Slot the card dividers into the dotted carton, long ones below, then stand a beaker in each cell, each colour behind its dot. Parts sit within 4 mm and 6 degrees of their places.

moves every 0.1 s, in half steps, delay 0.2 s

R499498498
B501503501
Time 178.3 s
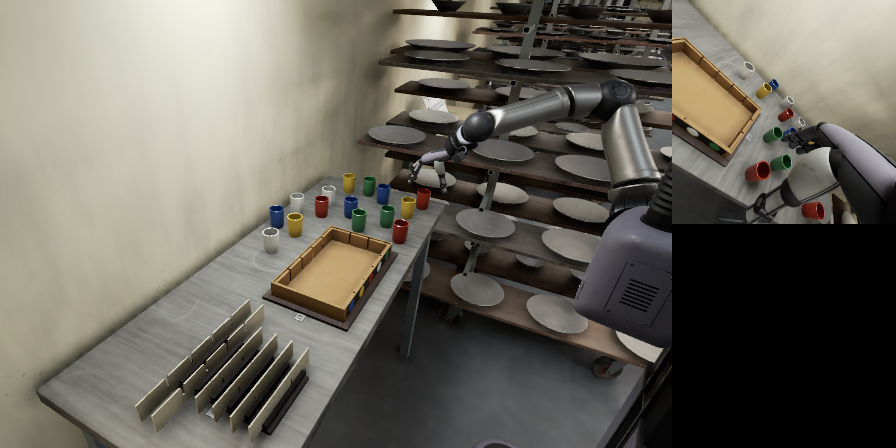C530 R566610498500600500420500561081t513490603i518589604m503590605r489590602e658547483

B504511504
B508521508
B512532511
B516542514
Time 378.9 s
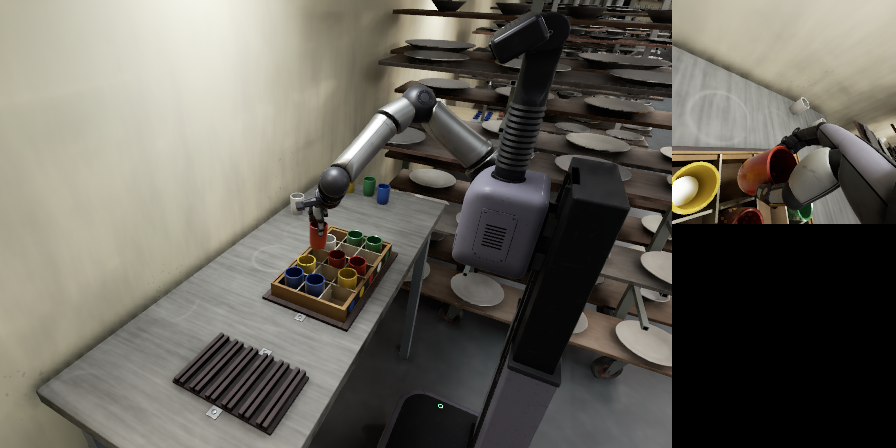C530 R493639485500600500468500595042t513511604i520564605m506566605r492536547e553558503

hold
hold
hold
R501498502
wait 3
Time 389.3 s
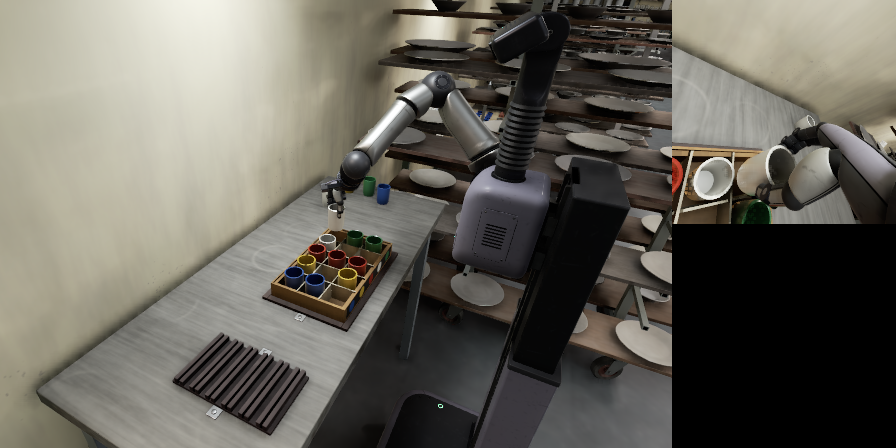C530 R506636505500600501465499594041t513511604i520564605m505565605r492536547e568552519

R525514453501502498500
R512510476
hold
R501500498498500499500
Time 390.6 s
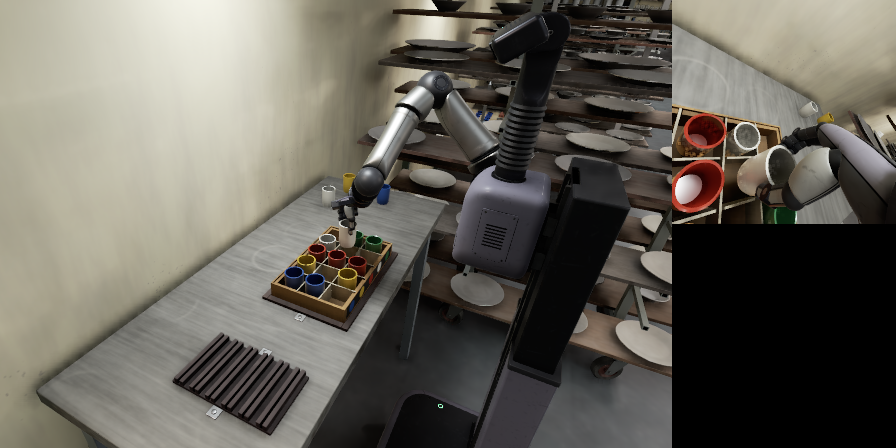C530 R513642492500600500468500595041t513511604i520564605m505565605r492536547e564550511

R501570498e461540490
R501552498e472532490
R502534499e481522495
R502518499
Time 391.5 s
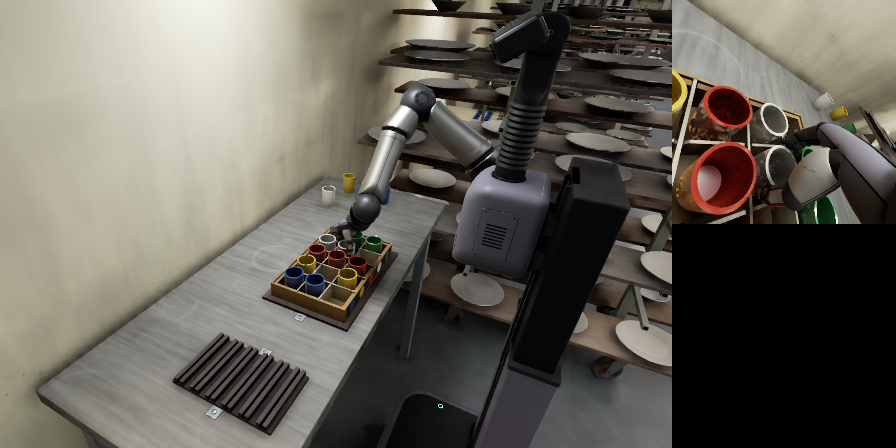C530 R513658492500600500468500595043t513510604i520565605m505566605r492536547e554559508

Rt500498500i500502500m500502500
Rt500497500i500503500m500503500
Rt500496500i500504500m500504500
Rt500492500i500510500m500509500r500499504
Rt500494500r500499505
Rr500500506
Rt500499500r500499505
Ri500501500m500501500r500499504
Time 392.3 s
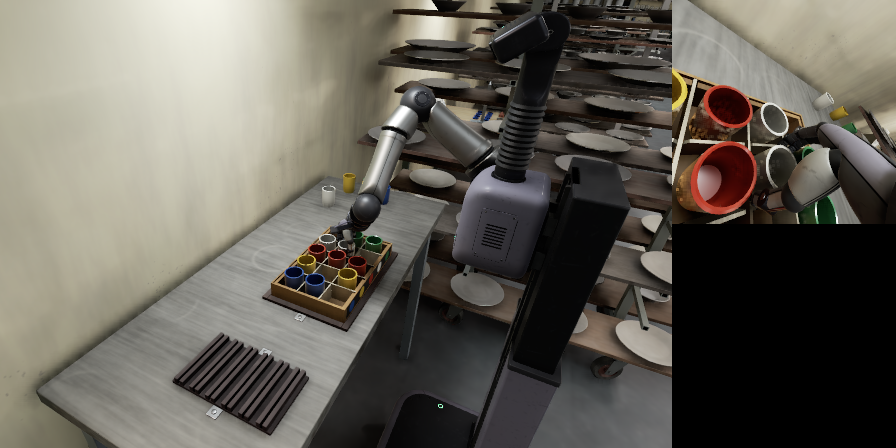C530 R513658492500600500468500595061t513502604i520575605m505575605r492535550e554559508

R501494498
R501490498
R501480498
R500470500
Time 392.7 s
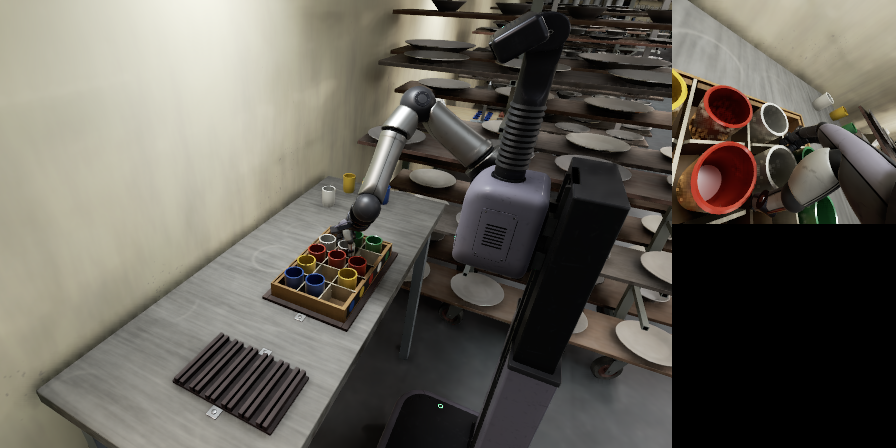C530 R513658492500600500468500595062t513501604i520576605m505577605r492534555e554559508

R502454507
R505446520
R512454555e551472543
R522468589e560480562
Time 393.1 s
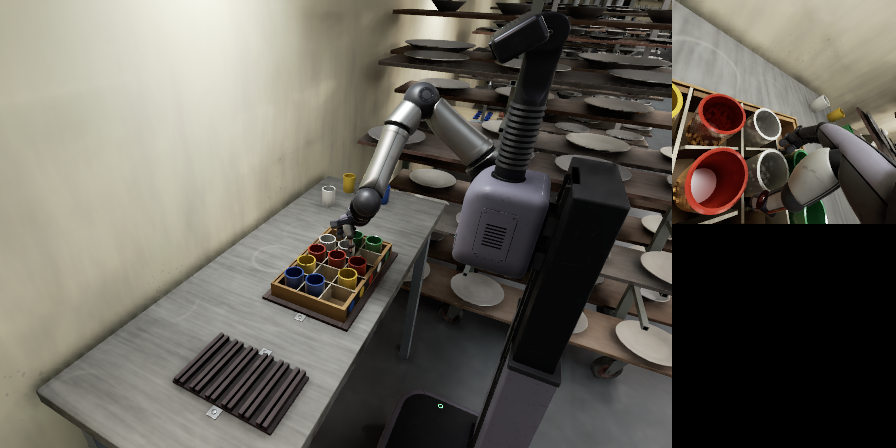C530 R513653492500600500468500595063t513501604i520576605m505577605r492534555e557556509

R527484615e568488572
R531492624e570494570
R530498628e573502569
R530498628e574506565
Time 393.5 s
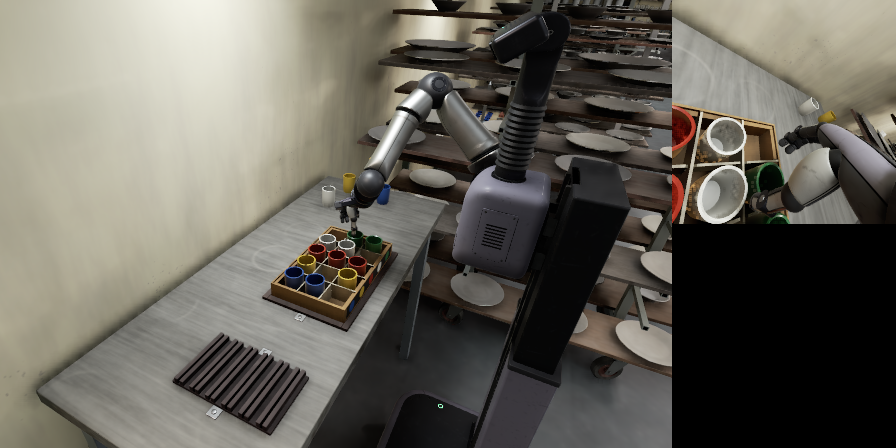C530 R516646506500600500468500595063t513501604i520576605m505577605r492534555e567552518

R530498628e573510559
R530498628e573512553
R532500629e572516548
R530498628e569520543
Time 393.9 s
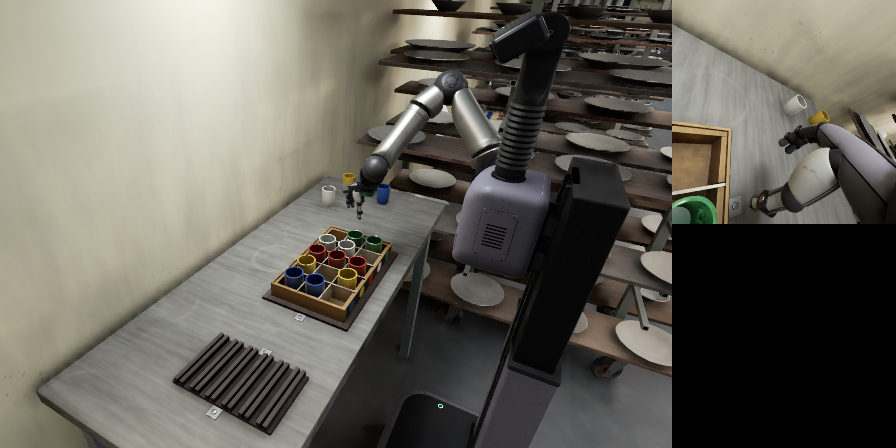C530 R521646530500600500468500595063t513501604i520577605m505577605r492534555e580553531

R531498626e564522538
R531498626e558524532
R531498626e551526528
R530498628e545528526
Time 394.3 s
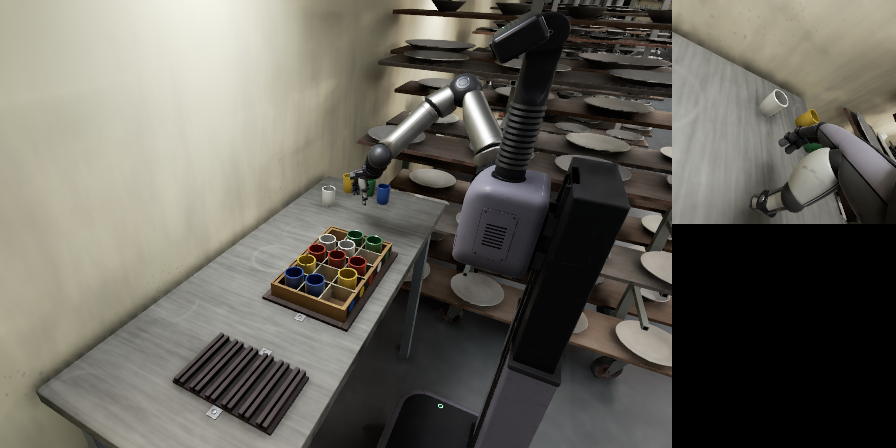C530 R526646556500600500468501595063t513501604i520577605m505577605r492534555e596557541

R530498628e537530524
R530498628e527532522
R530498628e519534522
R529498626e513538522
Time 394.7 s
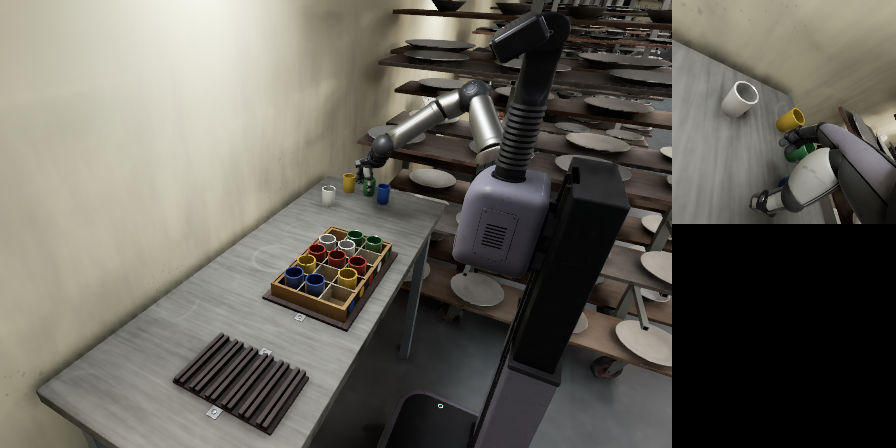C530 R531646577500600500468500595063t513501604i520577605m505577605r492534555e601561544

R528500621
R526506612
R519514584
R513520551
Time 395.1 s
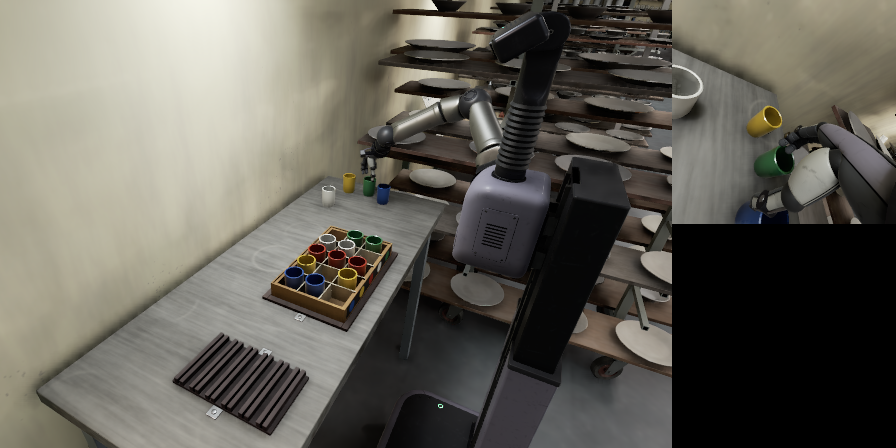C530 R536646600500600499468501595063t513501604i520577605m505577605r492534555e604568548

R505514522
hold
hold
R501498496
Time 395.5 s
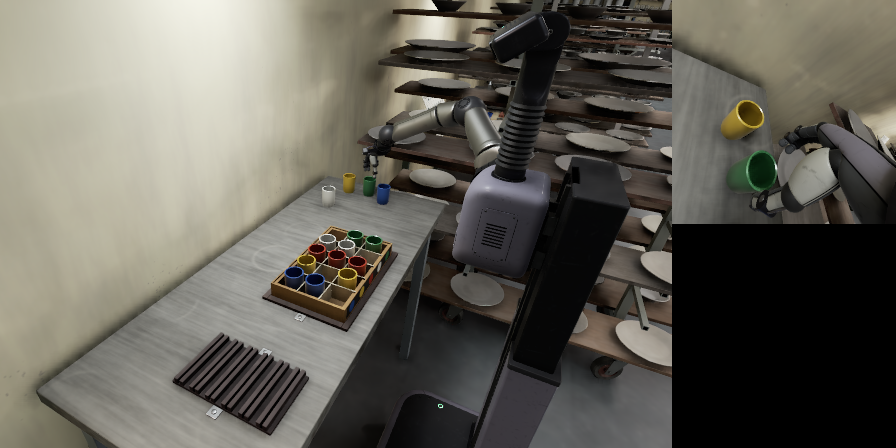C530 R538650612500600500468500595063t513501604i520577605m505577605r492534555e602573550

hold
R501500498t500505500i500496500m500496500
R499514498t500506500i500495500m500495500
R497528495t500506500i500495500m500495500
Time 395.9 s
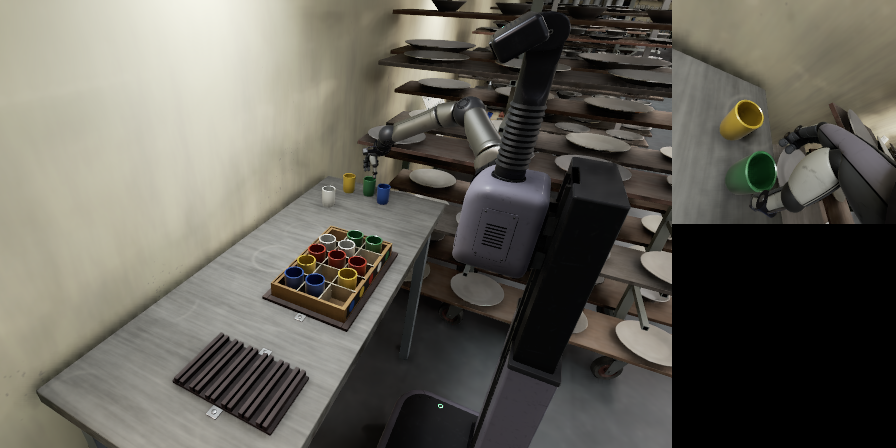C530 R538650612500600500468500595063t513501604i520577605m505577605r492534555e602573550

R497538495t500505500i500495500m500495500
R499540498t500505500i500495500m500495500
R501532498t500505500i500495500m500495500
R501520498t500505500i500495500m500495500
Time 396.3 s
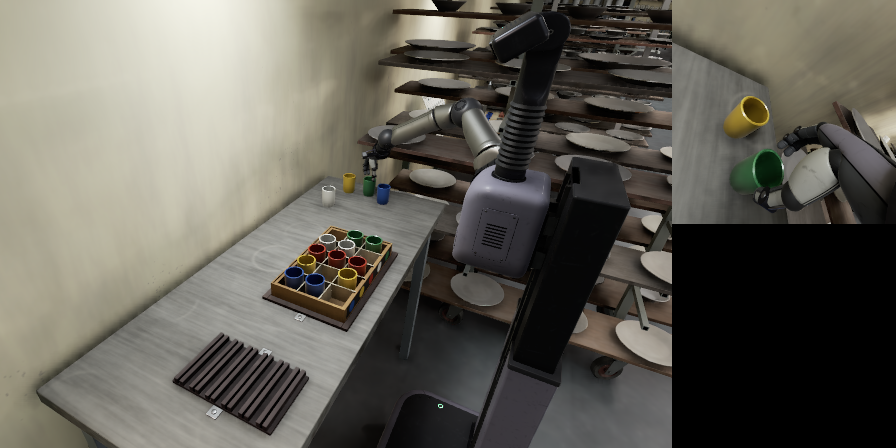C530 R538654612500600500468500595051t513508604i520571605m505571605r492534555e600574551

Rt500499500i500495500m500495500
R501504498t500503500i500499500m500499500
Rt500508500i499498500m500497499r500500499
Rt500514499i499497500m500496499r500500497
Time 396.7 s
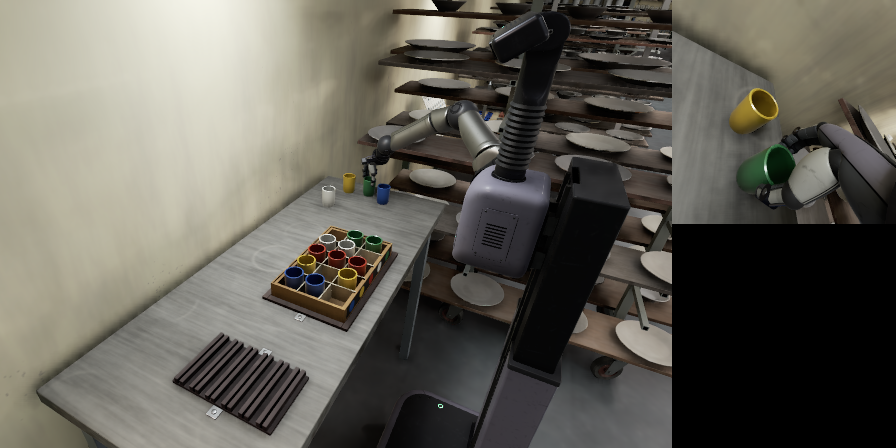C530 R538658612500600500468500595044t513510604i520566605m505567606r492534555e598576551

Rt500512499
Rt500513498i500494499m500493498
Ri499493499r500500498
R499498498t501512498r500500498
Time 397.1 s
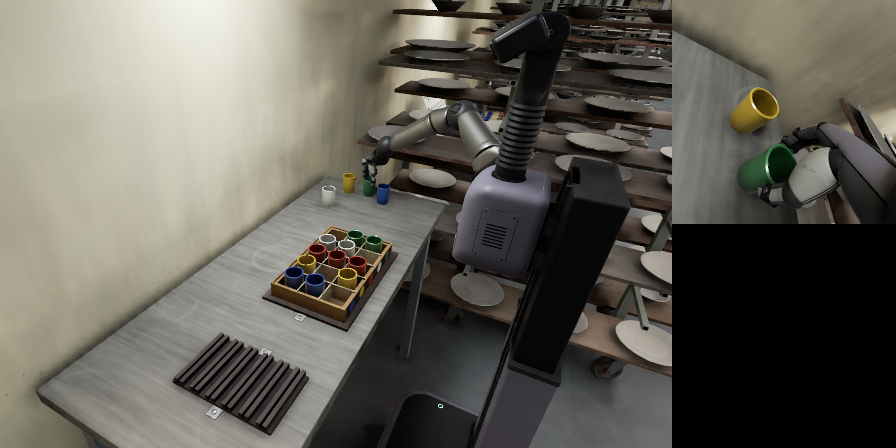C530 R538659612500600500468500595041t513512605i520566605m505566605r492534552e598576551

Ri499494499r500500498
hold
R501488496m500494499r500500498e510500501
R501476496e516496500
R501456498
R501440498r500501499
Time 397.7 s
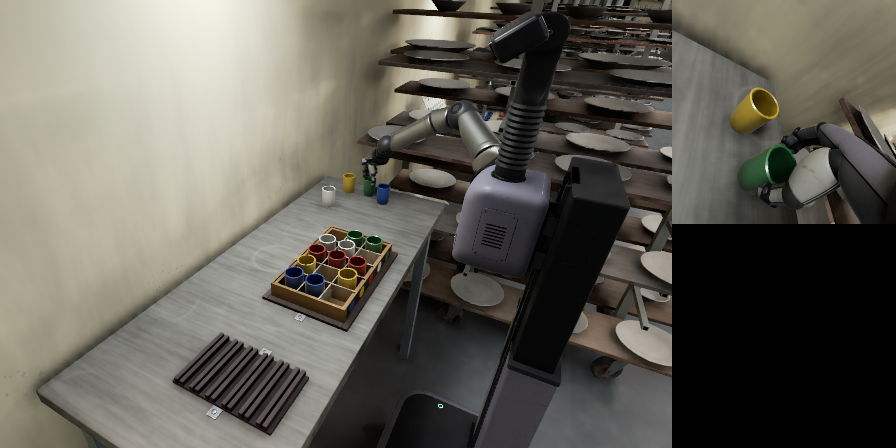C530 R538658612500600500468500595041t513512604i520565605m505566605r492534549e598576551

R499422496
R497410489
R489414464r500501499
R480432435e522460481
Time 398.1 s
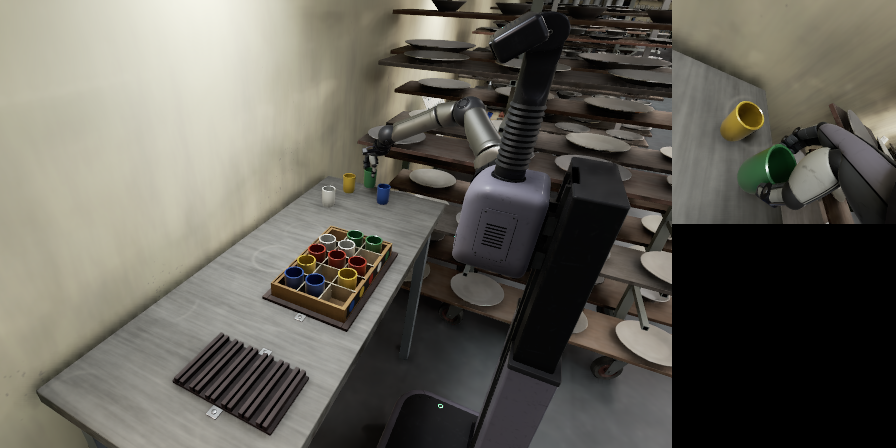C530 R538645612500600500468500595041t513512604i520565605m505566605r492535548e603571550

R471458405
R463480389
R460492380e486458476
R459498375e478462475
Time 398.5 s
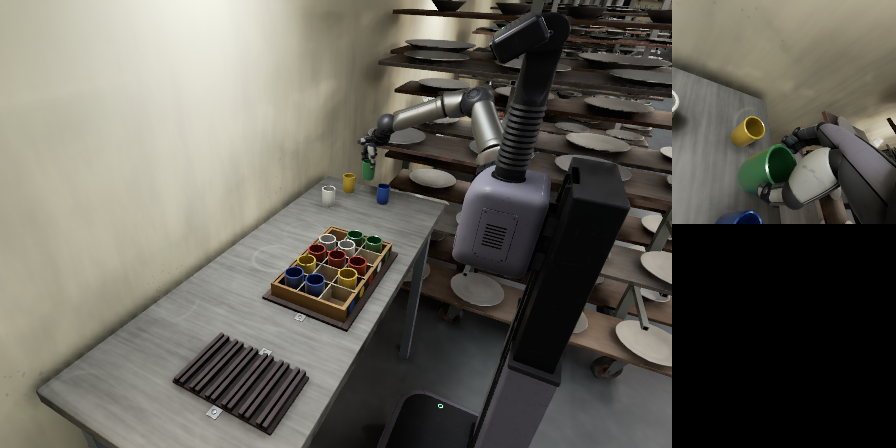C530 R534637600500600500468500595041t513512604i520565605m505566605r492535547e605566547

R459498373e472466474
R459498373e464466472
R459498375e458468470
R459498375e452470469
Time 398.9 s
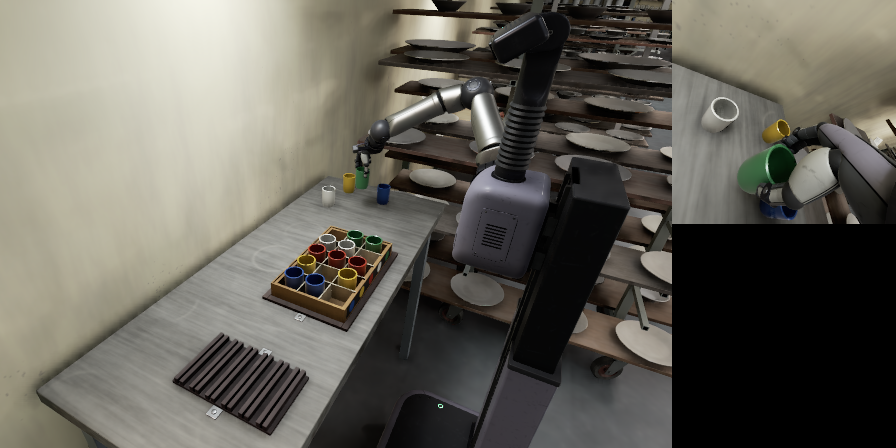C530 R526636575500600501468500595041t513512604i520565605m505566605r492535547e600557541

R459500375e447474465
R459500375e444476460
R459498375e441480457
R459498375e438482454
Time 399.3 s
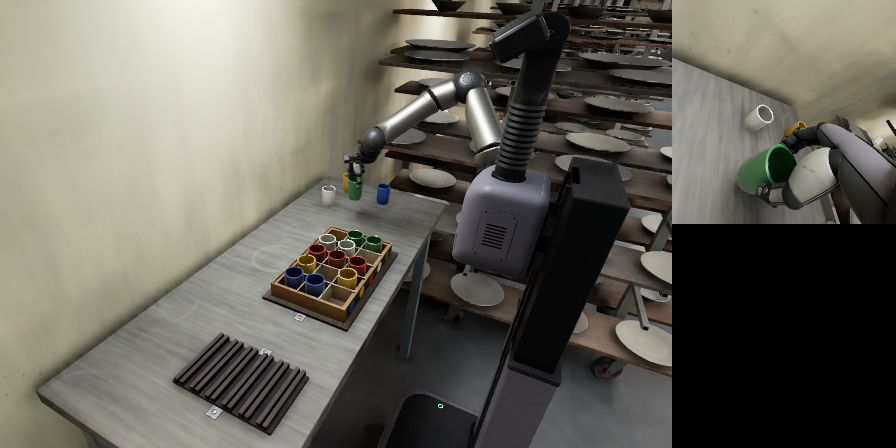C530 R520636555500600501468499595041t513512604i520565605m505566605r492535547e593552536

R459498373e437486450
R459500375e436490446
R462502380e436494444
R465504391e440498447
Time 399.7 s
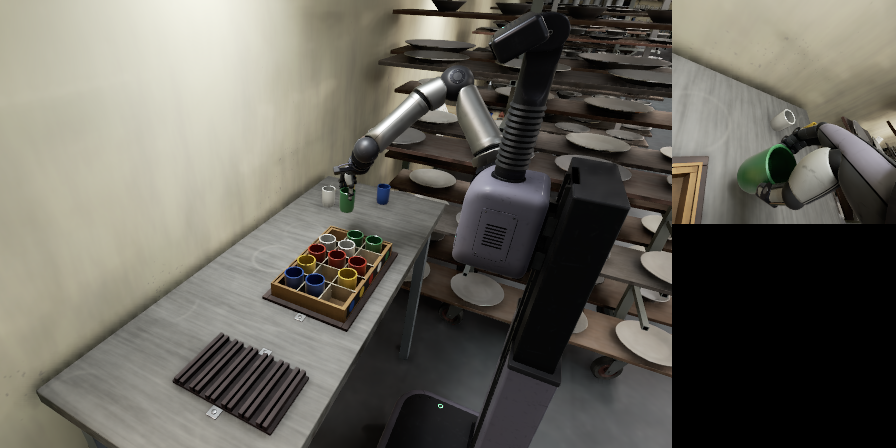C530 R513636533500600501468500595041t513512604i520565605m505566605r492535547e582549528

R473510416e453502459
R483514446e466506472
R493510473e483506487
hold
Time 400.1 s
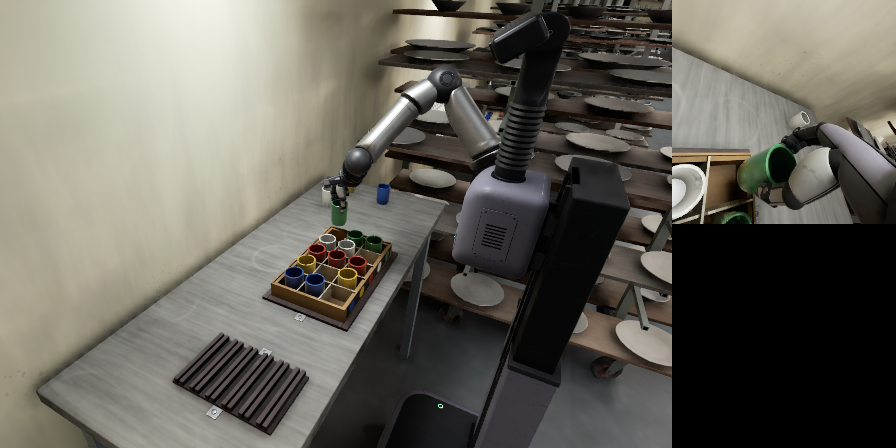C530 R507638515500600500468500595041t513512604i520565605m505566605r492535547e571549518

hold
R501498498
hold
hold
hold
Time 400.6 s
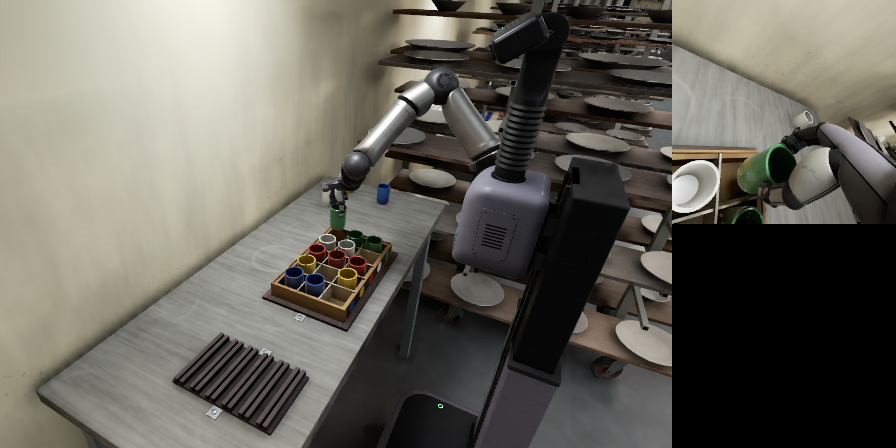C530 R506639513500600500468500595041t513512604i520565605m505566605r492535547e569549516

R500500500
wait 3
R501514498
R499534496
R499560496
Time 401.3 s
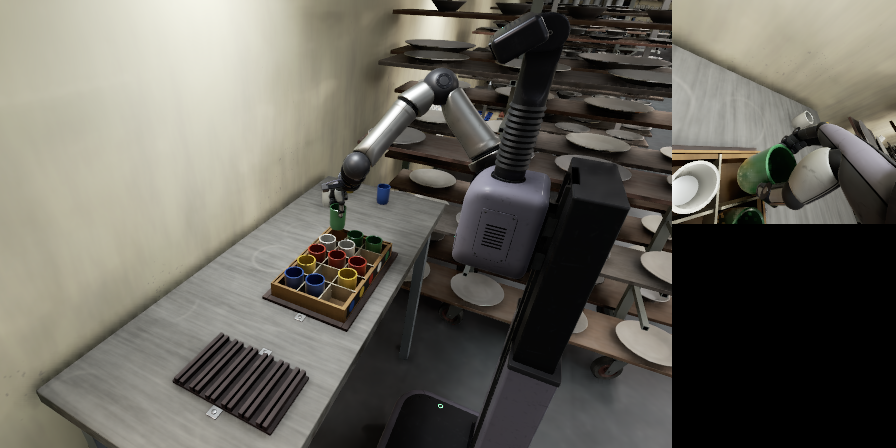C530 R506639513500600500468500595041t513512604i520565605m505566605r492535547e569549516

R499576496e457536497
R501574498e459540497
R501562498e466534497
R501542498e478524498
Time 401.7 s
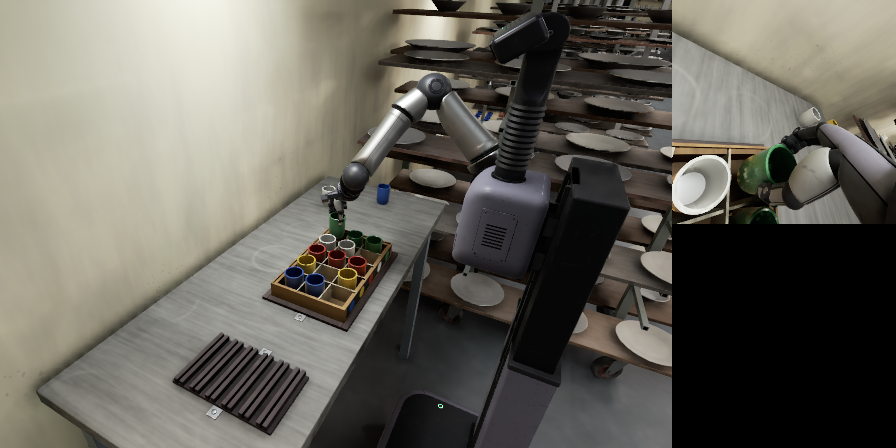C530 R506649513500600500468500595041t513512604i520565605m505566605r492535547e563553515

R501524498
R501510498
hold
hold
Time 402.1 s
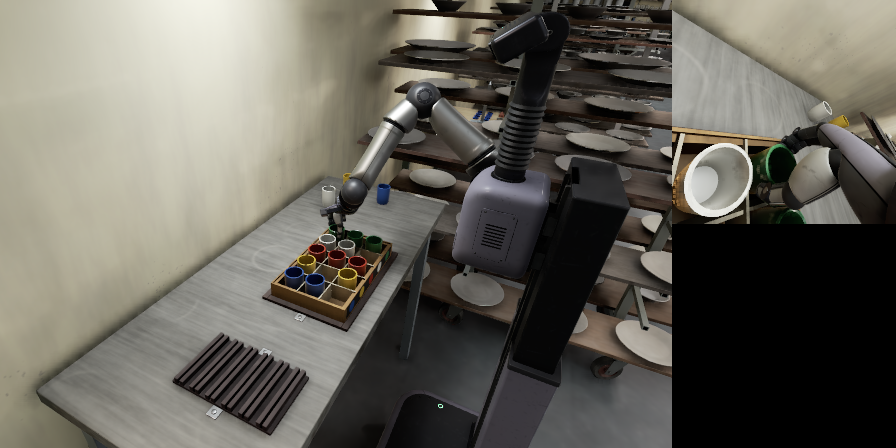C530 R506658513500600500468500595041t513512604i520565605m505566605r492535547e559558515

Rt500509499i500496500m500495499r500501500
Rt500503500i500499500m500498500r500501500
Rt500499500i500501500m500501500r500499500
Rt500498500i500502500m500502500r500499500
Rt500497500i500503500m500503500
Rt500496500i500504500m500504500
Rt500492500i500509500m500508500r500499504
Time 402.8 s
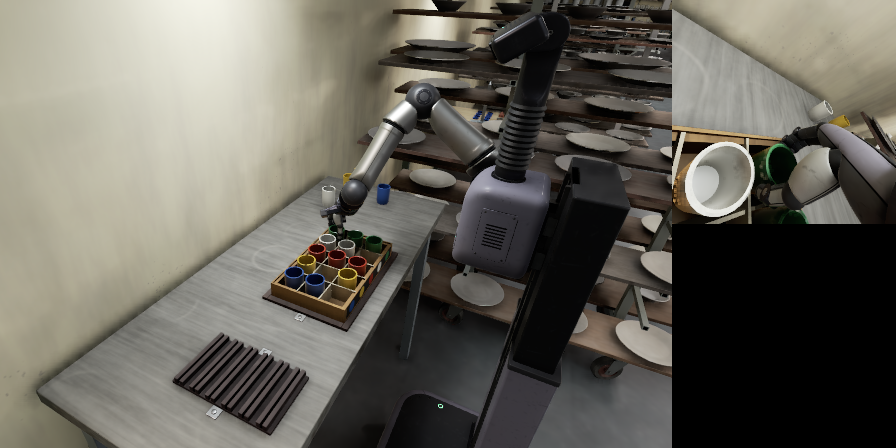C530 R506658513500600500468500595045t513510604i520567605m505568605r492535547e558559515

Rm500507500
Rm500505500r500498505
Rr500500505
R501496498
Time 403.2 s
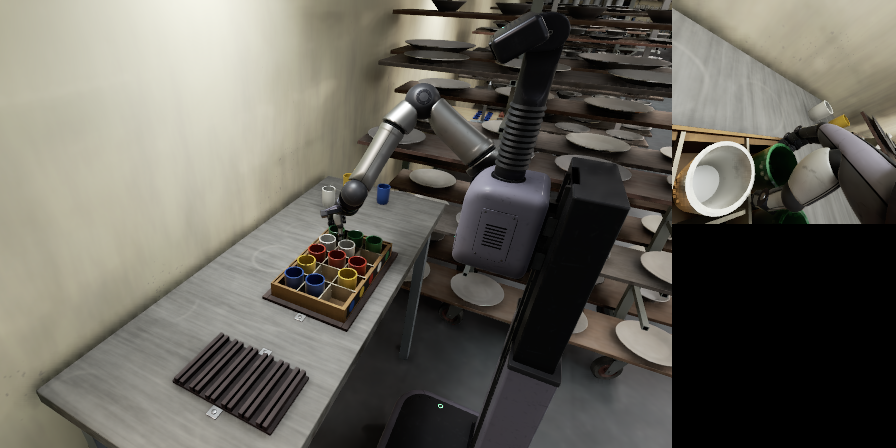C530 R506658513500600500468500595061t513502604i520576605m505576605r492534551e558559515

R501494498
R501490498
R501482498
R502472501
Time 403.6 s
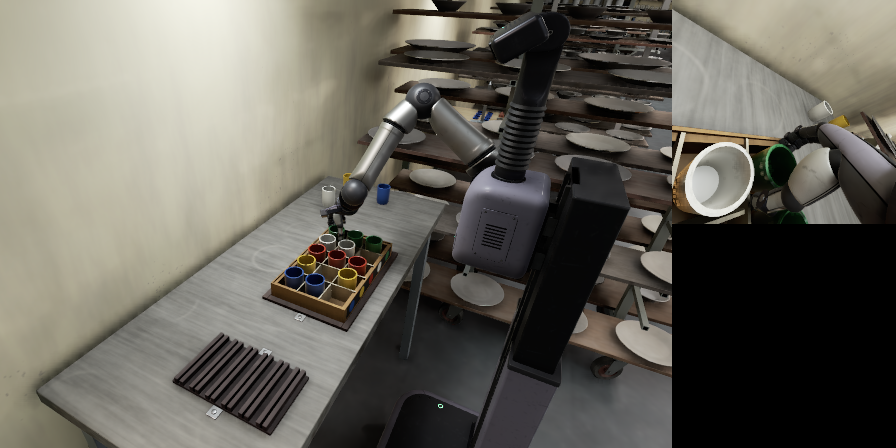C530 R506658513500600500468500595062t513502604i520577605m505577605r492534555e558558515

R503456505
R504446516
R508452548
R511466582500498500500e550488546
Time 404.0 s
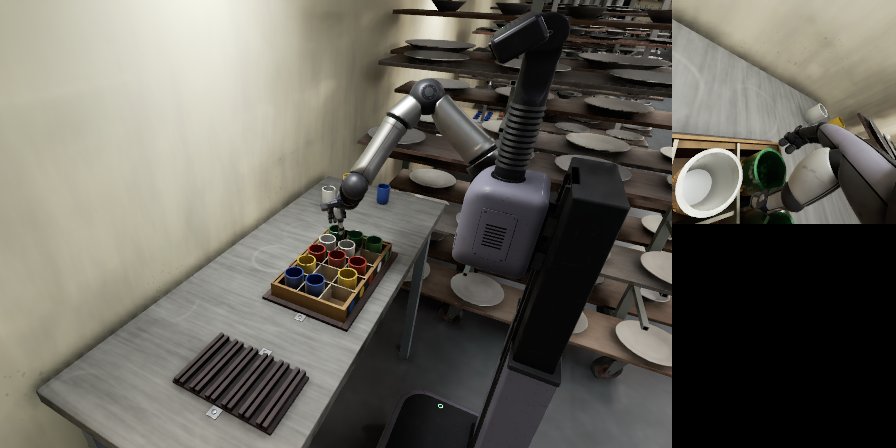C530 R506652514500600500468500595062t513502604i520577605m505577605r492534555e561556515

R514482609500496500500e553500558
R515492622500494500500e554508560
R518496625e551512557
R518498625502496501500e550516555
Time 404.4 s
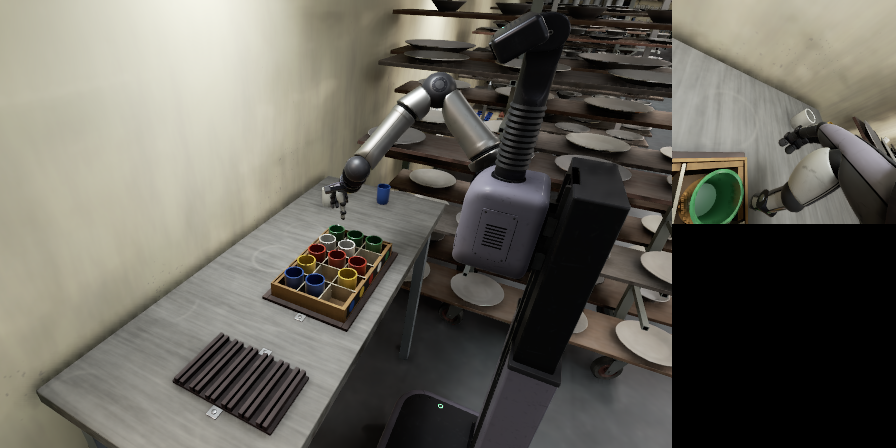C530 R508646532500600500466500594062t513502604i520577605m505577605r492534555e572553525

R518498627502496501500
R518498627502494501500
R516498626502494501500
R516498624502494501500
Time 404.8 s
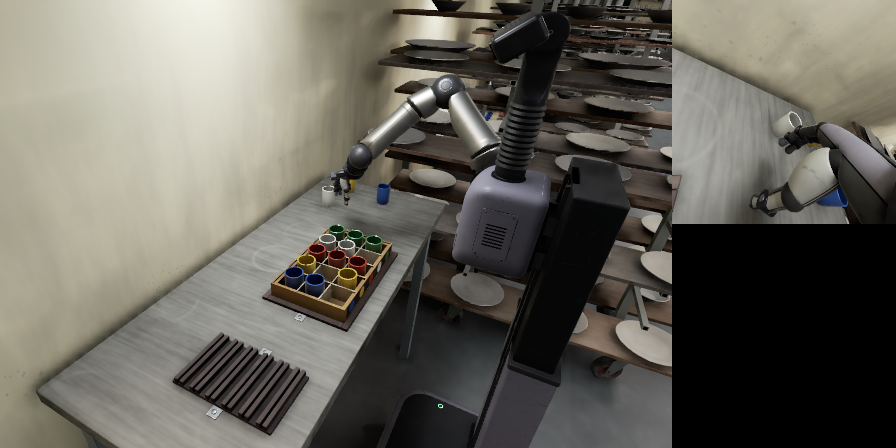C530 R511646552500600500464500593062t513502604i520577605m505577605r492534555e578556532

R516498624e533536540
R518498625500496500500
R518498627500496500500
R518498627502494501500
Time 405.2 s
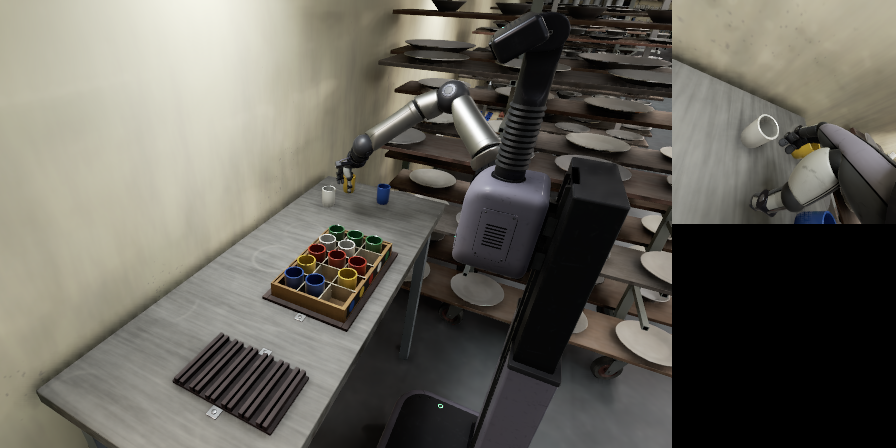C530 R513646575500600500460500592062t513502604i520577605m505577605r492534555e584560539

R516498624502494501500
R515498624502494501500
R516502620
R514506609502496501500
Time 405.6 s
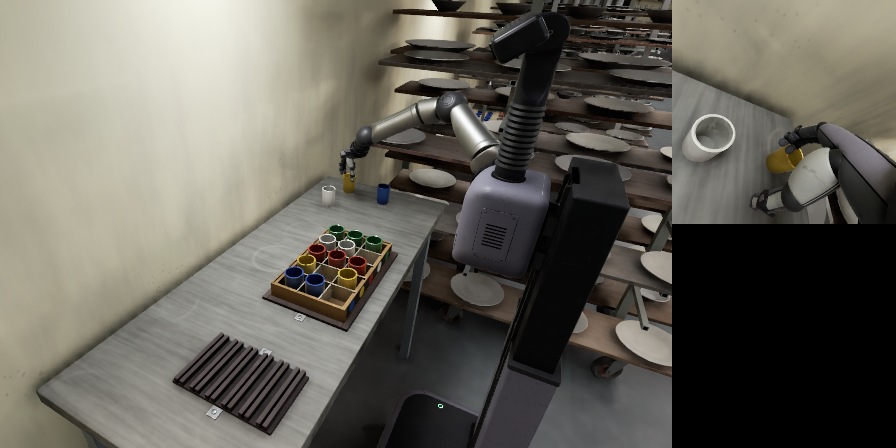C530 R516646598500600500458500591062t513502604i520577605m505577605r492534555e587569545

R512514580
R510518548
R505512522
R502504507
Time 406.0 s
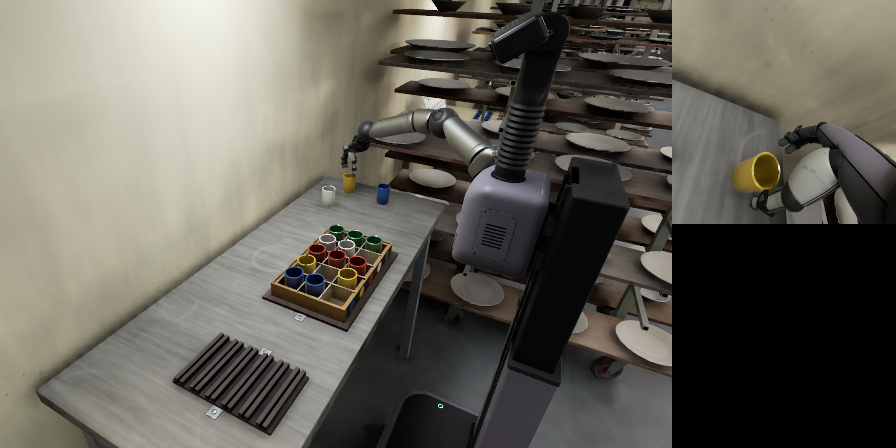C530 R518649617500600500456500590062t513502604i520577605m505577605r492534555e583583549

hold
hold
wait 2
R501496496
hold
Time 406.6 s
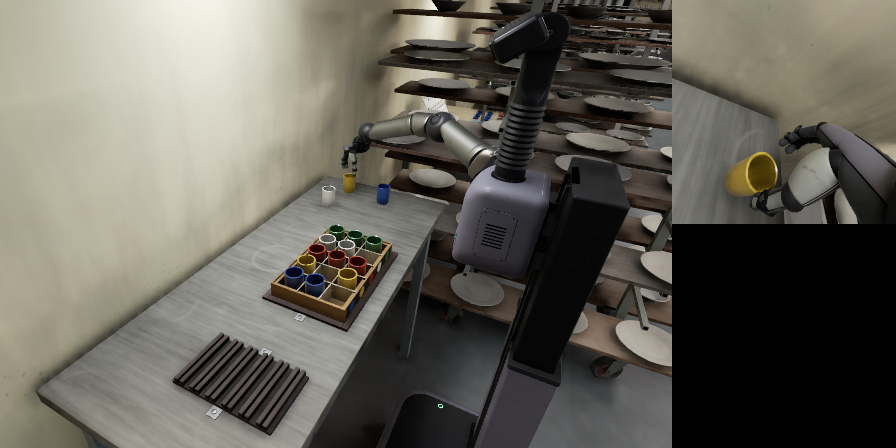C530 R518650619500600500456500590062t513502604i520577605m505577605r492534555e583585549

R501496496
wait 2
R499512496t500505500i500495500m500495500
R499528496
R499540496t500505500i500495500m500495500
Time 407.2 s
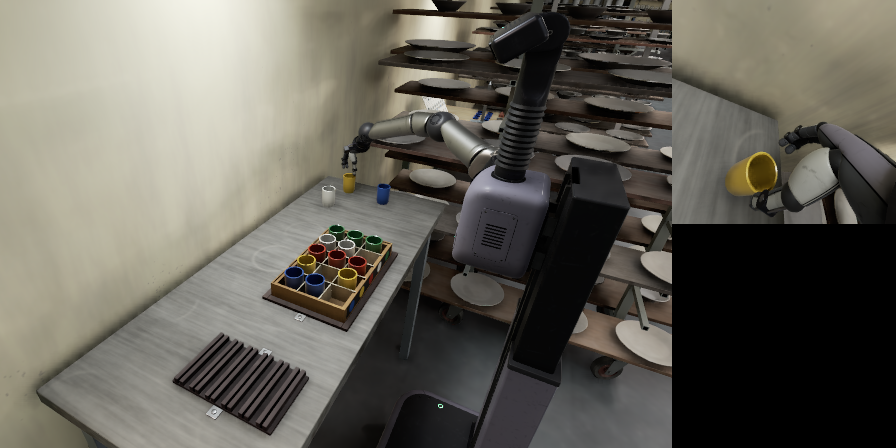C530 R518650618500600501456500590062t513502604i520577605m505576605r492534555e583585549

R499540496t500505500i500495500m500495500
R501532496t500505500i500495500m500495500
R501518496t500505500i500495500m500495500
R501508496t500505500i500495500m500495500
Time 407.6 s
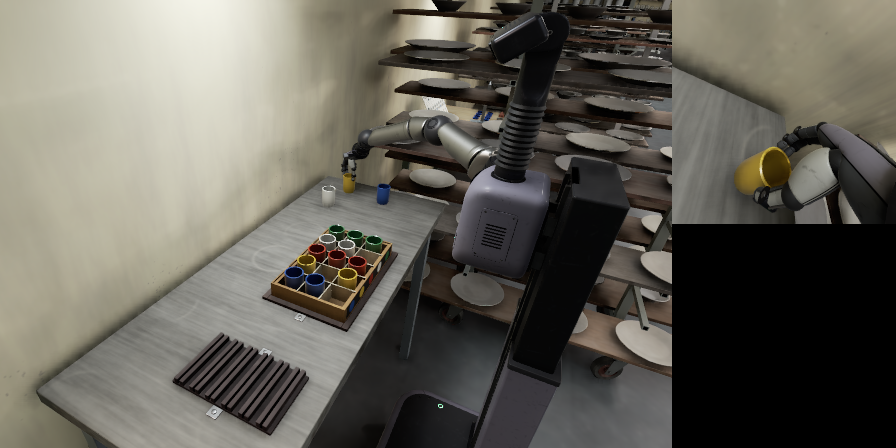C530 R518657618500600500456500590049t513508604i520570605m505570605r492534555e581587549

Ri500495500m500499500
Rt499500500i499500500
Rt500504500i499499500m500498500
Rt500509499i499497500m500495499r500500498
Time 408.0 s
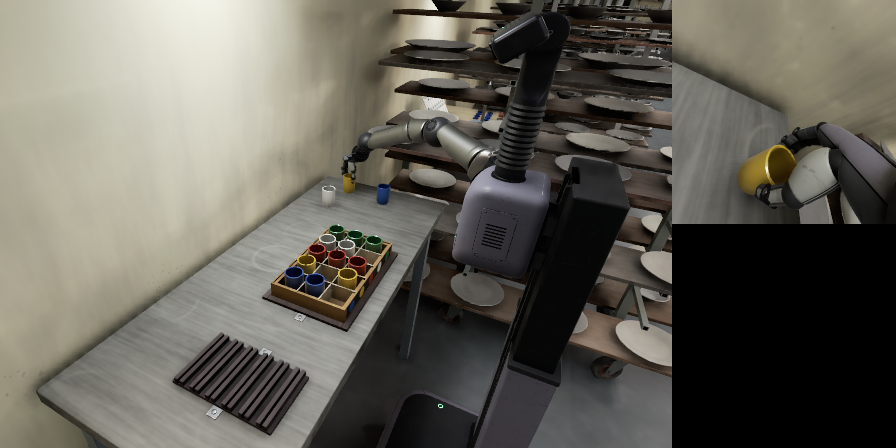C530 R518659618500600501456499590043t513510605i520566605m505567606r492534555e581589549

Rt501512498i500494499m500494498
Rr500500498
Rt501512499i500493499m500493499r500500498
Ri499494499r500500498
R501496498r500500498
R501488498r500500498
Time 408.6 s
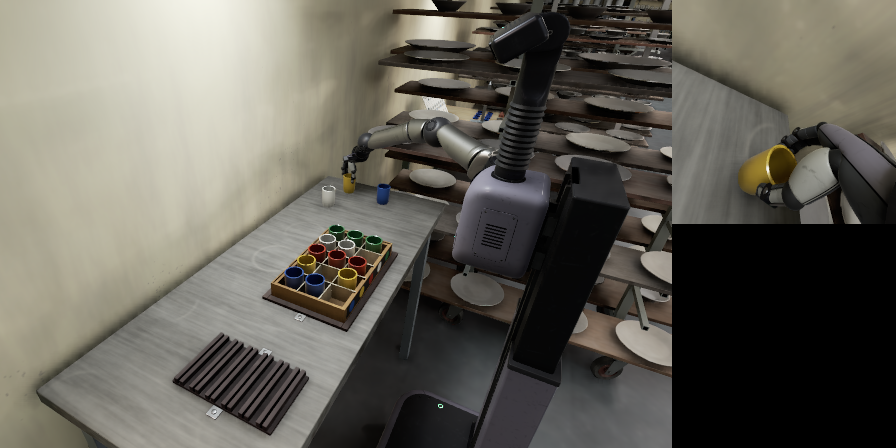C530 R518659618500600500456500590041t513512604i520565605m505566605r492534552e581589549

R501476498e514496504
R501456498r500500498e516484502
R501438498499500502500
R502418494r500500498
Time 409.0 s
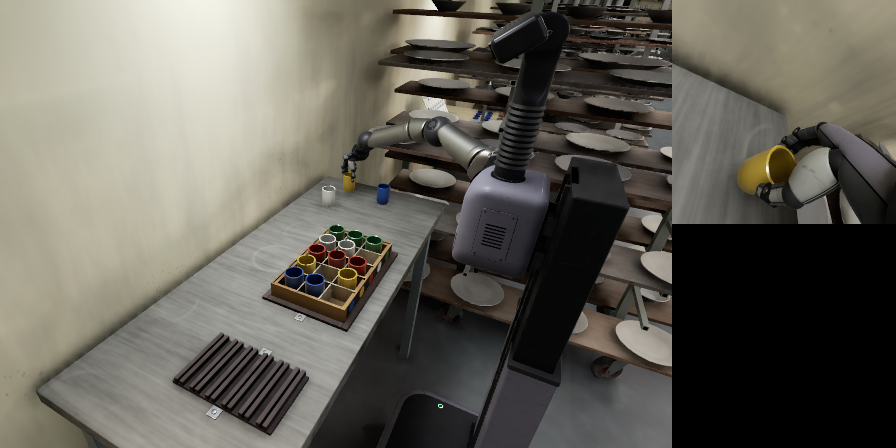C530 R518656618500600501456500590041t513511605i520565605m505566606r492534550e582588550

R500406485
R496414460500502500500
R492434428r499501499
R486460397e531430484
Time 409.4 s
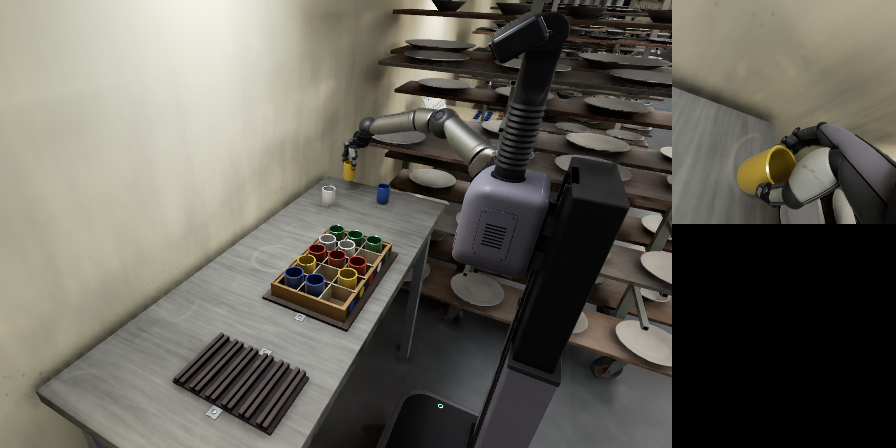C530 R517643617499600500456500590041t513511605i520565605m505566606r492534548e585582549

R485478378500502500500e527432478
R483492369500504500500e515440475
R484496365e504444470
R484498365498504499500e494450467
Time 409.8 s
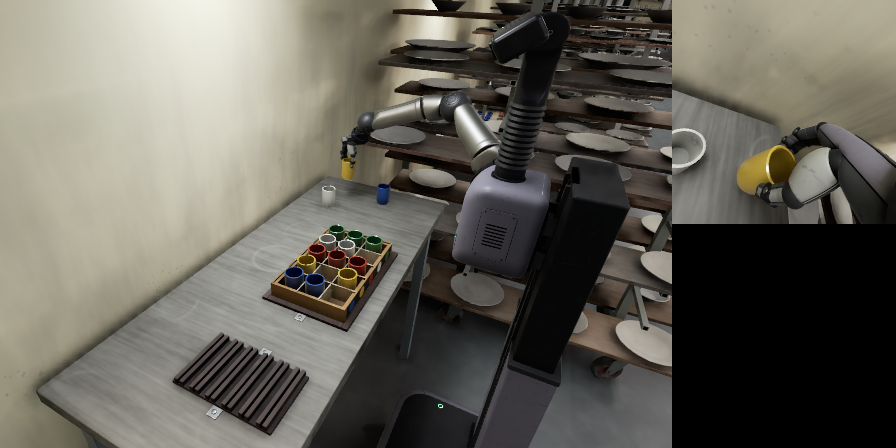C530 R515636599499600500457499590041t513511605i520565605m505566606r491535547e590569546

R484498365498504499500e486454465
R484498367498504499500e481458464
R484498367500504500500e475462462
R482498367500504500500e470466459
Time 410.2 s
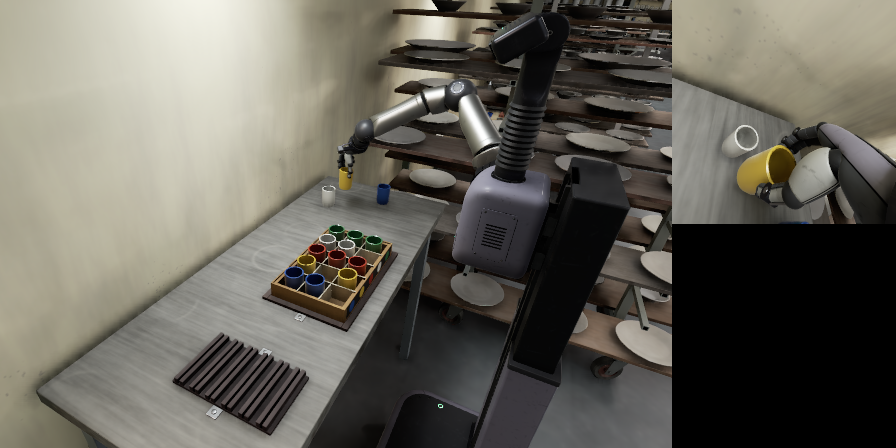C530 R513636575499600500459499591041t513511605i520565605m505566606r491535547e590559541

R482498365e464468457
R482498367498504499500e461472452
R484498367e458474449
R484498367498504499500e456478447
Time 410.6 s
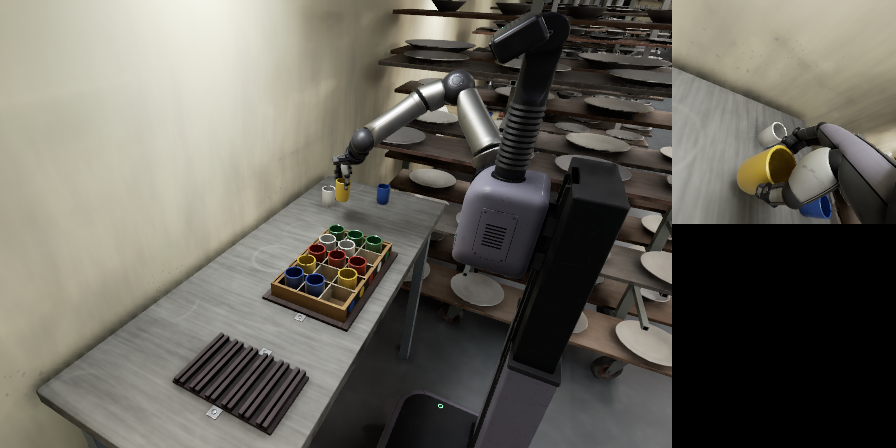C530 R510636551499600501461499592041t513511605i520565605m505566606r491535547e585553533

R484496367e453482444
R484498367500504500500e451486442
R482498367e451490437
R482498367500504500500e450494433
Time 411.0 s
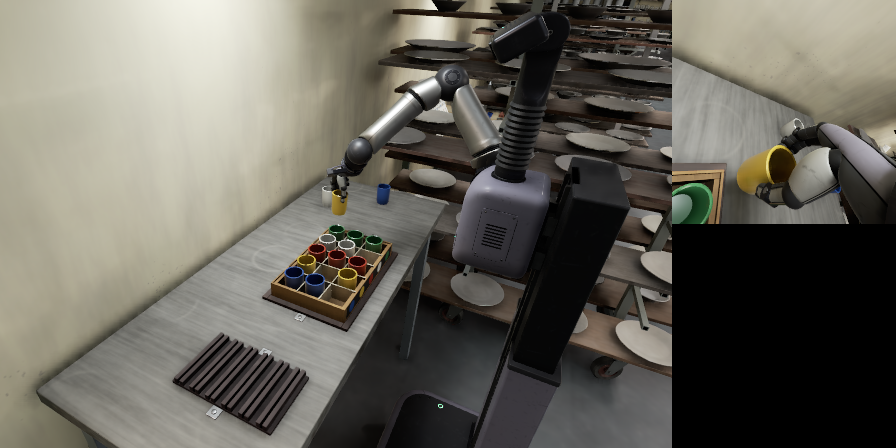C530 R507636525499600500463500593041t513511605i520565605m505566606r491535547e575548520

R482498367e450500431
R484498367498504499500e453504429
R484498367e454508426
R484498367e456512424
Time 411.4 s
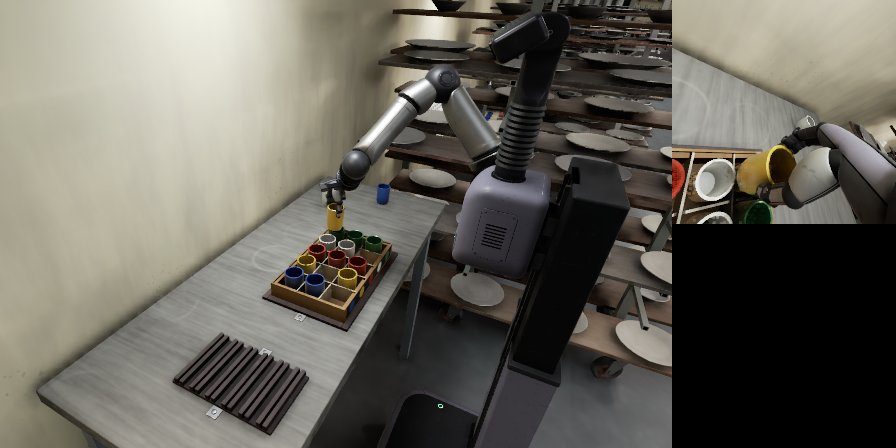C530 R504636504499600500465499594041t513511605i520565605m505566606r491535547e568547511

R484500367500502500500e457516422
R485502372500502500500e459522423
R486504382500502500500
R488510412
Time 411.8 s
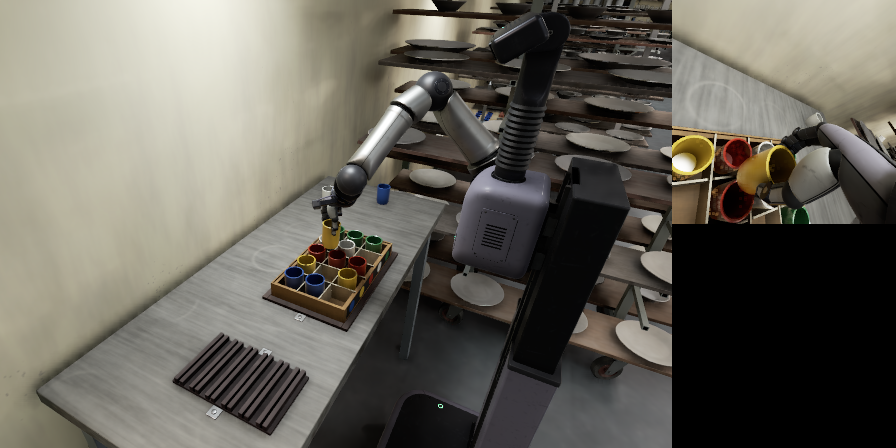C530 R501636480500600500467500594041t513511605i520565605m505566606r491535547e560549497

R493514442
R497510472
hold
hold
